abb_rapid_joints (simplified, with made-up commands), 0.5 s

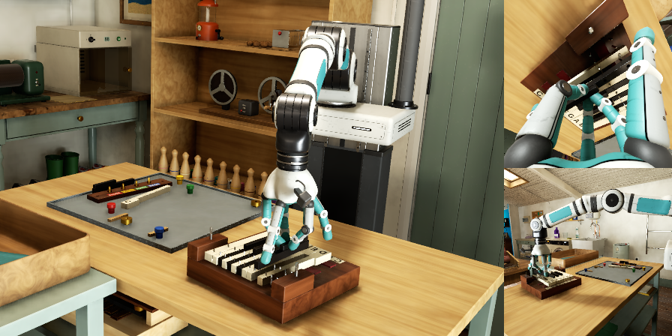R joints -15 70 39 1 71 121, 778 192 907, 0 1 -100, -28 -96 -1, 6, tips 0 -12 146, 98 -32 141, 6 8 146, -6 9 146, -89 -29 145. Torso joints 703. Base. Camera 1815 628 1358, -86 -43 -26, -46 89 5
MoveAbsJ [-14.6,70.1,38.6,0.8,71.1,120.6], v10, fine, tool0;
g_MoveTo 5.9;
Set_thumb [0.0,-12.0,145.7];
Set_index [98.0,-31.7,141.3];
Set_middle [6.2,8.4,146.1];
Set_ring [-6.0,8.6,145.8];
Set_little [-89.0,-29.1,145.1];
Set_torso [703.3];
Set_base [0.0,0.0,0.0];

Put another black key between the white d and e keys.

MoveAbsJ [-15.2,69.5,41.3,-0.9,67.9,123.3], v30, fine, tool0;
g_MoveTo 14.6;
Set_thumb [0.0,15.7,124.3];
Set_index [100.0,-32.2,140.6];
Set_middle [-5.0,-14.5,128.1];
Set_ring [6.1,-13.3,127.8];
Set_little [-88.7,-28.9,145.2];
Set_base [-0.1,-0.2,0.0];
